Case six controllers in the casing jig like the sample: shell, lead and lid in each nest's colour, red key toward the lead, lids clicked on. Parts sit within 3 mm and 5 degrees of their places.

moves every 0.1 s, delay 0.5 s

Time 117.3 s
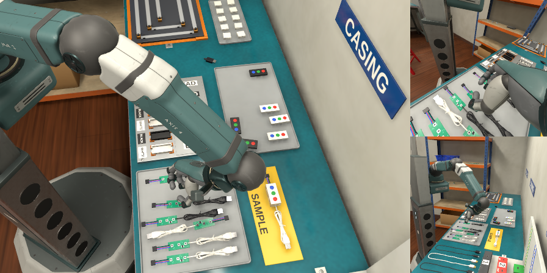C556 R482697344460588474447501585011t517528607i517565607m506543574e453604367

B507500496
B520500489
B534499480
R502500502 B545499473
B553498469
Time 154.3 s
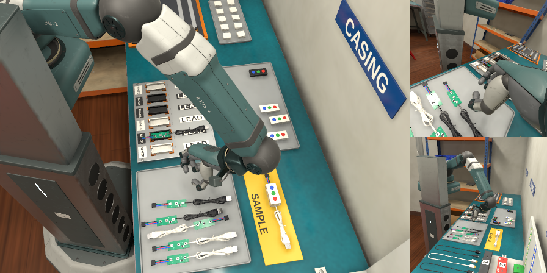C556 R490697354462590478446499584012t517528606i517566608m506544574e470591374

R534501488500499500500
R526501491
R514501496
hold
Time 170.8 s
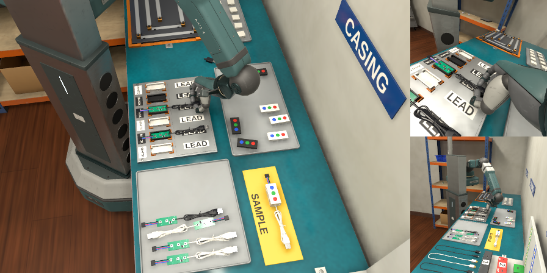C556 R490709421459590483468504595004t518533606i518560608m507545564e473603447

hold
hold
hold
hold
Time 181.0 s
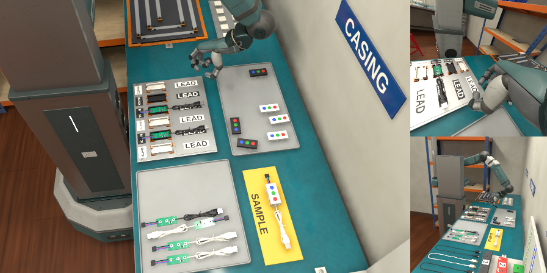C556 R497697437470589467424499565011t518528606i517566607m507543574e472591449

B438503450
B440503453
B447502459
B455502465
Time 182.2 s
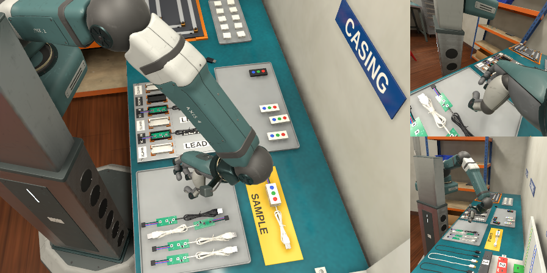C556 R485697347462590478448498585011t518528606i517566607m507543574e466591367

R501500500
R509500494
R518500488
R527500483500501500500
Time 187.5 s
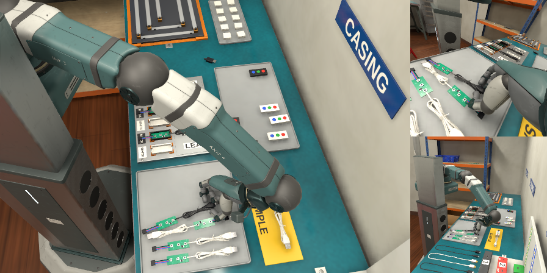C556 R501712341460588476449500586011t518528606i518565607m507543574e471622366

Rt500505500i501495500
Ri501495500
hold
hold
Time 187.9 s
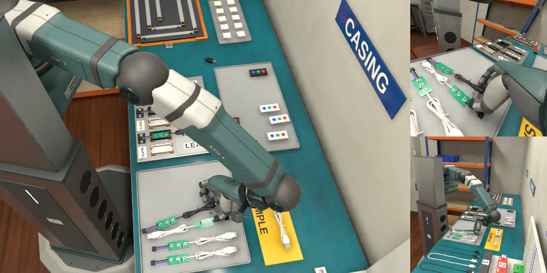C556 R501712341460589476449500586011t518528606i518566608m506543574e471622366

Rt499500499i500497499m501500500
Rt500504498i501494497m501500498
Rt500508496i501490495m500500497
Rt501509496i502490495m500500497
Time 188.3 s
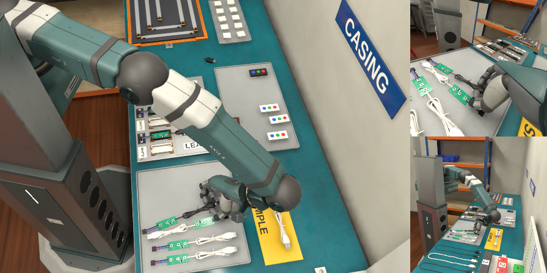C556 R501712341460589476449500586005t518532607i518561608m506543574e471622366

Rt501510495i502489495m500500497
Rt500510495m500500497
Rm500500497
R500501500m500500497
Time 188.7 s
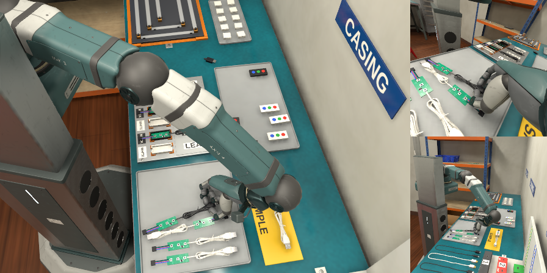C556 R501712341460589477449500586004t518533606i519560608m507543573e471622366

R500500500
R500498500t500508496i501490495m500500497
R500496500t499505497i500493496m500500497
R500493501t499503498i500495497m500500497
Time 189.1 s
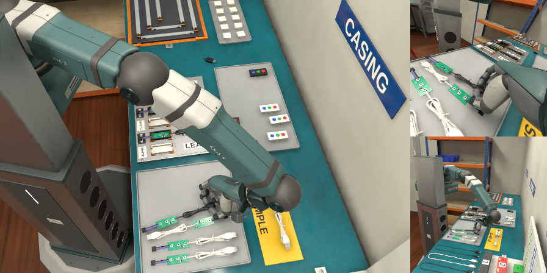C556 R501712341460588477449500586003t519533606i519559608m506543569e471622366

R500491501t499501499i501497498m500501498
R500488500m500501501
R500487500m500501502
R499492500m500500503
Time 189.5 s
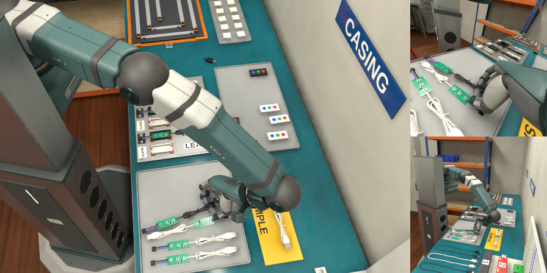C556 R501711341460589477449500586003t519533606i518559608m506543566e471621366

R500497500
hold
R500500500m500500501
hold
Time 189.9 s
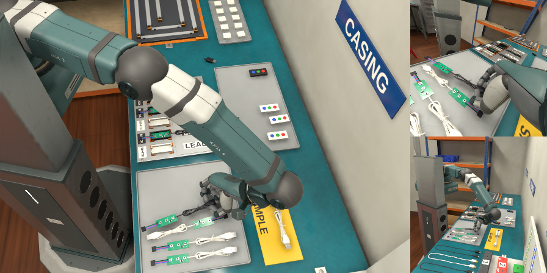C556 R501707341460589476449500586004t518533606i518560608m506544564e471617366

hold
R500506500
R500512500
R500512500
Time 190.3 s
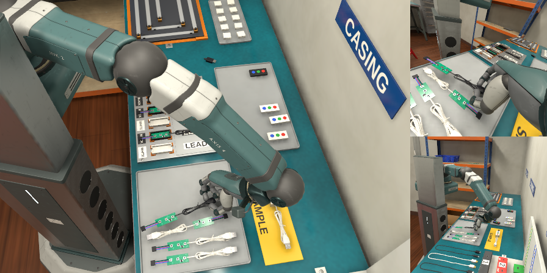C556 R501706341460589476449500586004t518533606i519560608m506544567e471616366

R500509500
R500506500
R500505500
R500504501
hold
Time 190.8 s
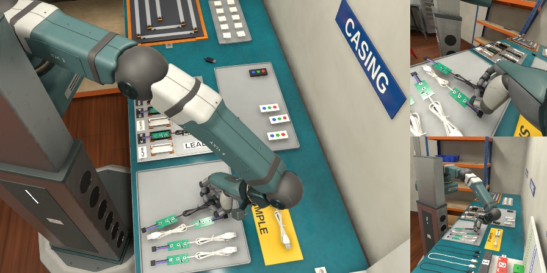C556 R501710341460588477449500586004t518533606i519560608m506544567e471620366

hold
Rm500500499
Ri500496498
hold
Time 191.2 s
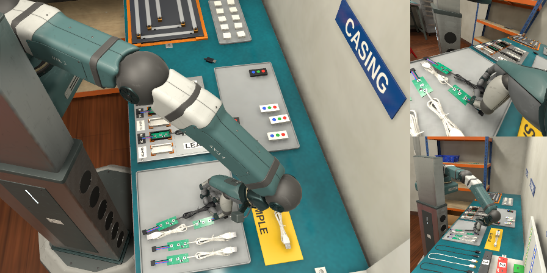C556 R501712341460588477449500586004t518533606i519559608m506544567e471622366

Ri500497499
Rt500501500i501499500
Rt500499500i500501500
Rt500496501i500503500
Rt500495500i500506500
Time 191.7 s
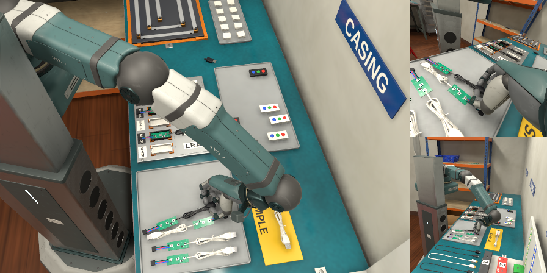C556 R501712341460588476449500586004t518533606i518559608m506544567e471622366

hold
Rt500497500
Rt500498500
Ri499500500
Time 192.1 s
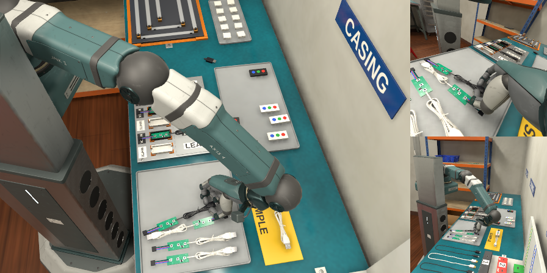C556 R501712341460588476449500586005t518532606i518560608m506544566e471622366

Rt499498500
hold
R500497500t499499500
R500492500
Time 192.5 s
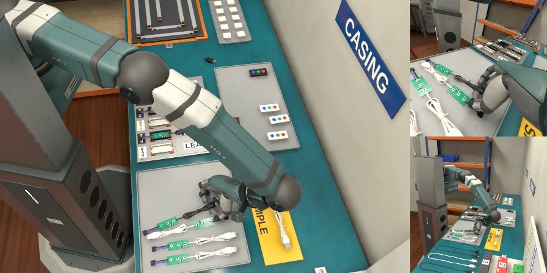C556 R501712341460588476449500586012t518528606i519565608m506544566e471622366

R500488500t500502500i500501500m500500502
R500486500m500500505
R500486500m500500506
R499488500m500500505
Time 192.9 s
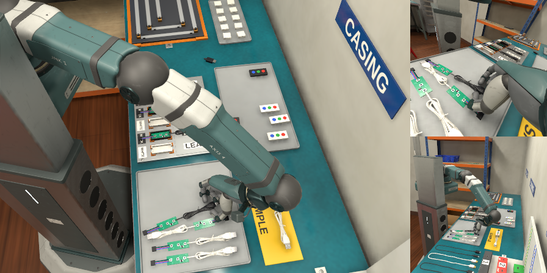C556 R501712341460588476449500586013t518526606i518565608m506544566e471621366

R499493500
R500497500m500500502
hold
hold
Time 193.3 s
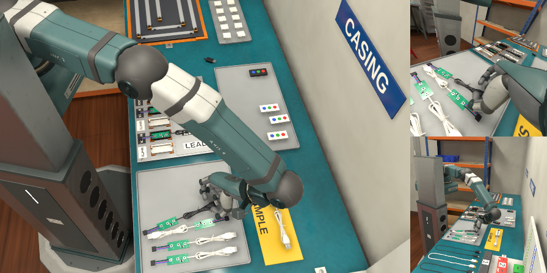C556 R501707341460588476449500586012t518528606i518566608m506544570e471616366

hold
hold
hold
R500510499
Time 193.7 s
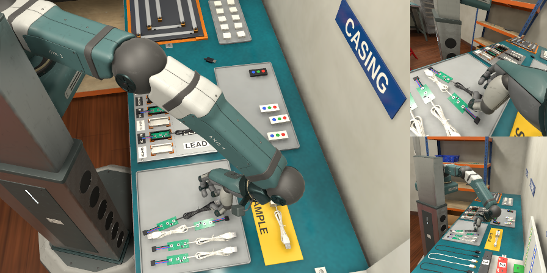C556 R501704341460588476449500586012t518528606i518566608m506544574e471614366

R501519499
R500519500
R500513501
R500508500
R500507500
hold
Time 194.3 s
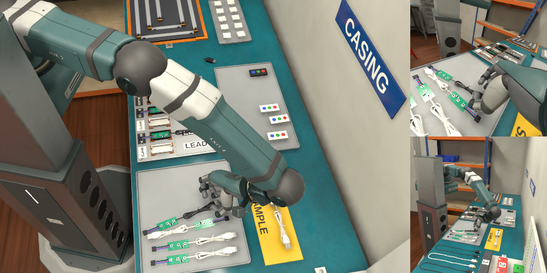C556 R501708341460588477449500586012t518528606i518566608m506544574e471619366

hold
hold
Rt499505500i500495500
hold
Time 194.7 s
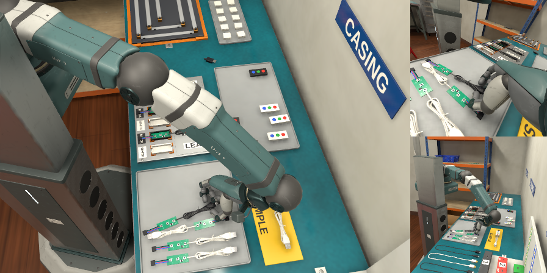C556 R501712341460588476449500586012t518528606i518566608m506544574e471623366

hold
R500503500500500500500i500495500
hold
Ri500497500
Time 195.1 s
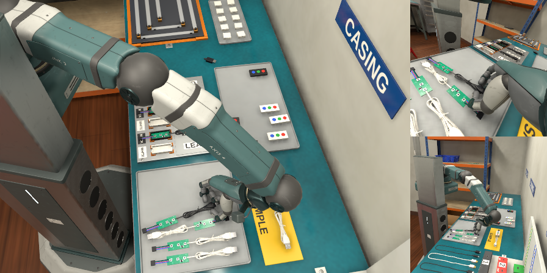C556 R501712341460589476449500586011t518529606i518566608m506544574e471623366

Rt500499500i500499500
Rt500502498i501496498m500500499
Rt500507497i501492496m500500497
Rt501509496i502490495m500500497
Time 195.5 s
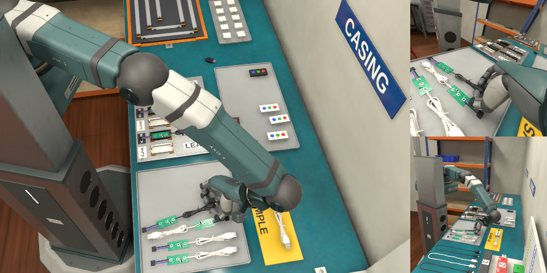C556 R501712341460589476449500586005t518532606i518561608m506544574e471622366

Ri502490496m500500497
Rm500500497
Rt500509496m500500497
Rm500500497
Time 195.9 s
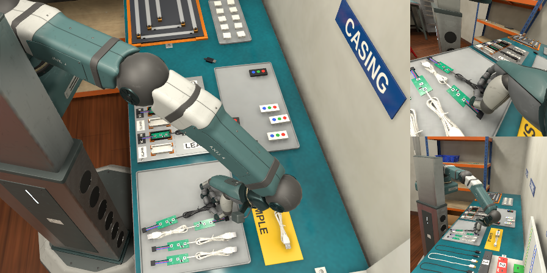C556 R501712341460589477449500586004t518533605i518560607m506544573e471623366

R499501500
R499498500m500500497
R499496500
R500493500t500508496i501491496m500500497
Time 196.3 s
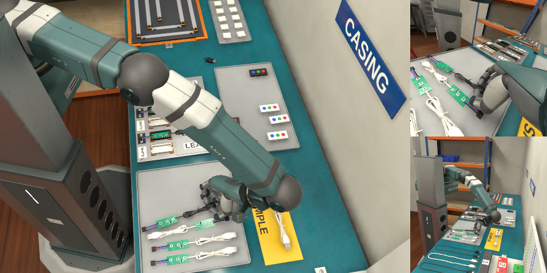C556 R501712341460589476449500586004t519533606i519560607m506544569e471623366

R500490501t499504498i500495497m500501497
R500488501t499503499i500496498
R500487500
R500491500t500502499
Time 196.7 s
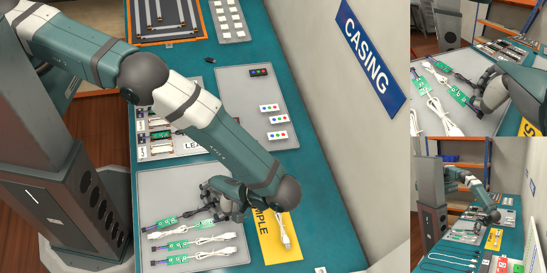C556 R501711341460589477449500586004t519533606i519560608m506544565e471621366

hold
R500500500m500500501
Ri501497498
hold
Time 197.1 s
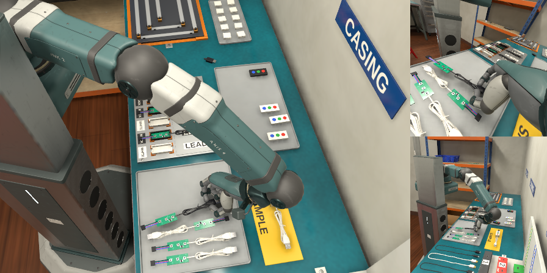C556 R501707341460589476449500586004t518533606i518560608m507545563e471617366

Rm500500501
R500501500
R500506500
R500511500i501496498m500500499
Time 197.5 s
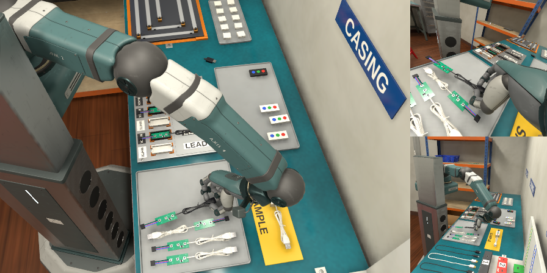C556 R501706341460589476449500586004t518533606i518560608m506545563e471616366

R500512500
R500510500i500496498
R500506500
R500505501
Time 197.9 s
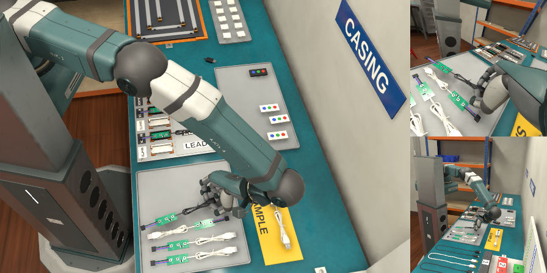C556 R501708341460589476449500586004t518533606i519560608m506545564e471617366

hold
R500501500
hold
hold
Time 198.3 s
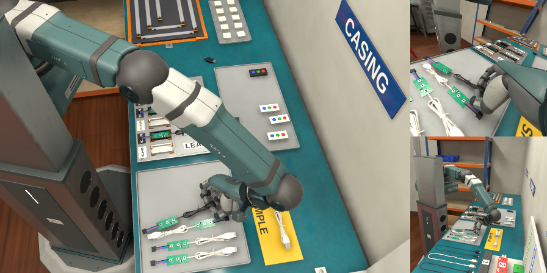C556 R501711341460589477449500586004t518533606i518560608m506545563e471621366

Rt500501499i501498499
Rt500499500i500499500
Rt500498500i500502500
Rt500495501i499505500
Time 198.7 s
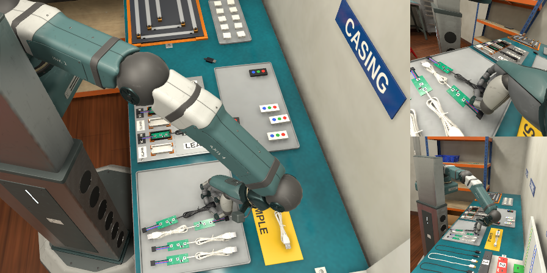C556 R501712341460589476449500586004t518533606i518560608m506545563e471622366

hold
Rt500497500
Ri500502500
hold
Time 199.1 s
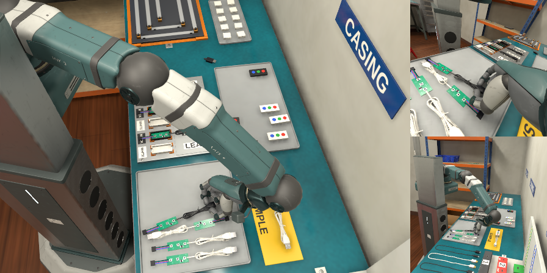C556 R501712341460589476449500586005t518532606i518560608m506545563e471622366

hold
hold
R500498500
R500495500
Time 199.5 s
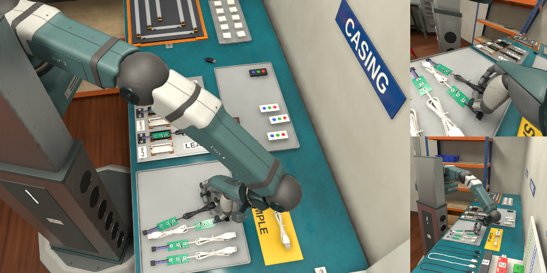C556 R501712341460589476449500586012t518528606i518565608m506545563e471622366

R500491500m500499503
R499487500t499500500m500499507
R499486500m500498507
R500486500m500500506
R500490500m500500505
hold
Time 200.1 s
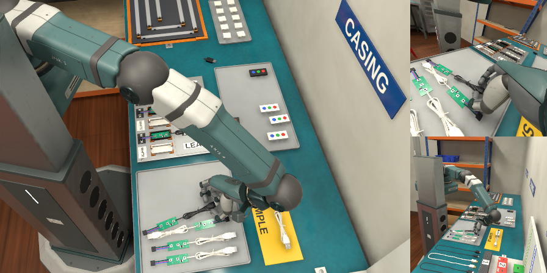C556 R501710341460589476449500586012t518528606i518565608m506545563e471620366

R500499500
hold
hold
hold
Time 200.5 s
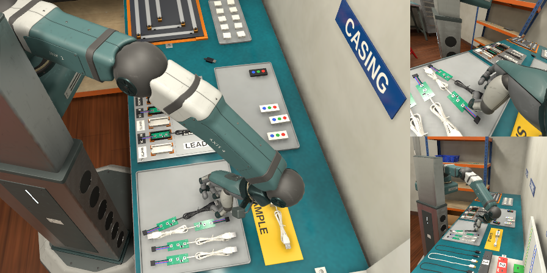C556 R501704341460589476449500586011t518528606i518565608m506543571e471615366

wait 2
R499490503500499500500
R498481506
R495481512500498500500
R494488516500497500500
R496493511
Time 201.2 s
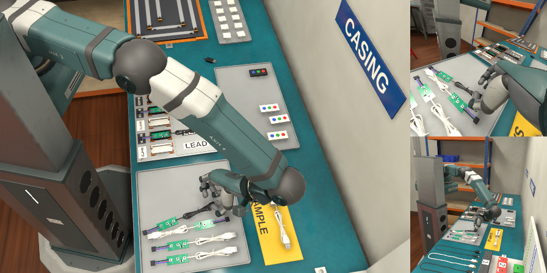C556 R501704341460589476449500586011t518528606i518565608m506543574e471615366

hold
hold
hold
hold
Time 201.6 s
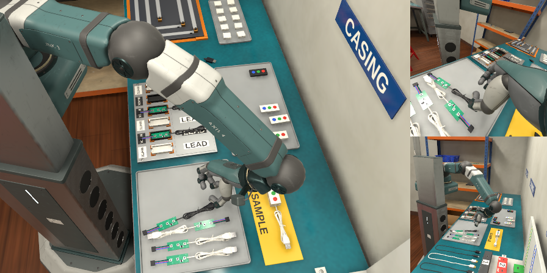C556 R499697346461589475447500585011t518528606i518565608m506543574e471604369

hold
B495500504
B483500517
B468499535
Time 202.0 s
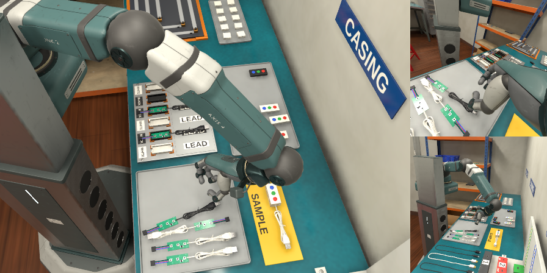C556 R499697347461589475446500584011t518528606i518565608m506543574e471603370

R499500498 B458498551
R500500500 B459497551
B470498539
B486498521
hold
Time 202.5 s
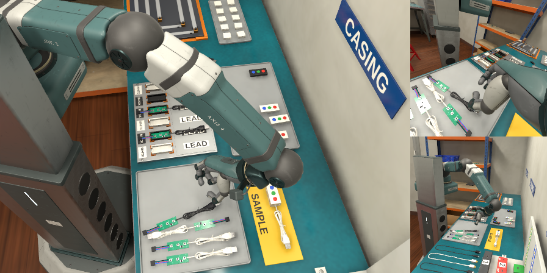C556 R499697344461589474445500584011t518528606i518565608m506543574e470603365

R500500501
hold
hold
hold
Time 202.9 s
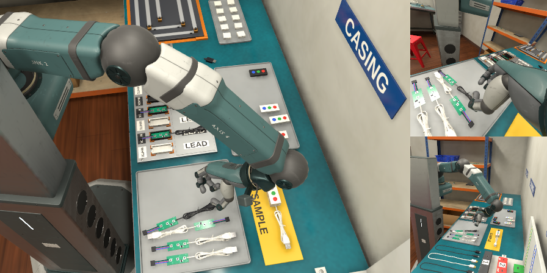C556 R501697341465589470436500577011t518528606i518565608m506543574e470602361

hold
hold
hold
R500511499 B500500500
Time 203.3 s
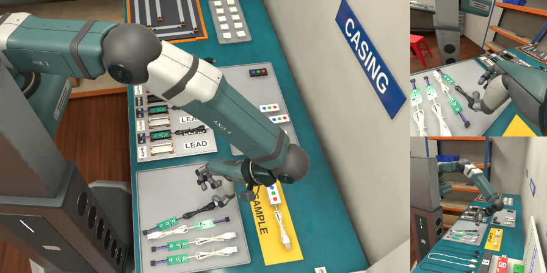C556 R501697342465589470435500576011t518528606i518565608m506543574e470603361

R500523498
R500529497500501500500
R500528497
R500522498
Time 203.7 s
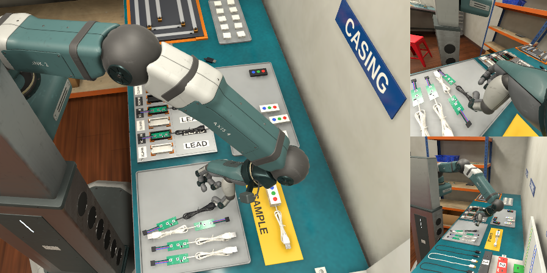C556 R501697342465589470435500576011t518528606i518565608m506543574e470603361

R500514499
R500509500
R500505500
hold
